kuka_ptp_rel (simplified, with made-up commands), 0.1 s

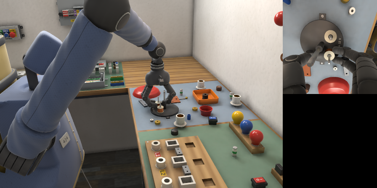R joints 145 6 -112 112 -54 45 12, 549 150 20, 0 -1 -100, -99 -13 0, 20, tips 0 -26 159, 15 16 160, -15 17 160. Torso joints 247. Base. Camera 509 -975 571, -3 92 -40, 100 1 -4

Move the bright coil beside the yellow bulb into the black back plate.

PTP_REL {A1 0.01, A2 -0.03, A3 -0.02, A4 -0.09, A5 -0.02, A6 0.05, A7 -0.07}
GRIP(18.1)
SET_thumb({thumb_x 0.0, thumb_y -2.0, thumb_z 0.5})
SET_index({index_x 0.0, index_y 2.0, index_z 0.5})
SET_middle({middle_x 0.0, middle_y 2.5, middle_z 0.5})
